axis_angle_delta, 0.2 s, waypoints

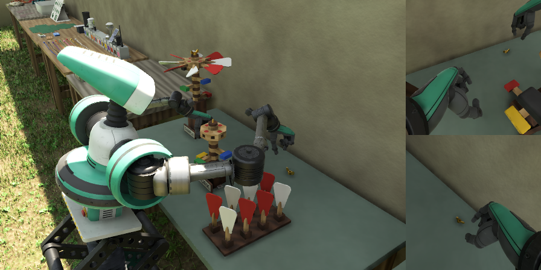R 707 -108 883, 3 -9 -100, 100 3 3, 19, tips 15 23 124, 15 70 125, 7 43 74, -10 40 66, -22 40 60. L 536 169 873, 0 -42 -91, -100 0 0, 25, tips 16 -19 107, 16 -75 108, 6 -44 74, -10 -41 66, -21 -40 59. Base. Camera -198 -976 1629, 46 75 -48, 84 -54 -3

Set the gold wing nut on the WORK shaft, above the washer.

right position: 3.4 -1.9 -4.9; rotation: 0.97 0.23 -0.04 3.6; thumb: 0.0 0.0 0.0; index: 0.0 -0.1 0.0; middle: -0.1 0.0 0.0; ring: 0.0 0.0 0.0; little: 0.0 0.0 0.0
left position: 0.0 0.0 0.0; gripper: 2.5; thumb: 0.0 0.0 0.0; index: 0.0 0.1 0.0; middle: 0.0 0.0 0.0; little: 0.0 0.0 0.0
base: 0.0 0.0 0.0
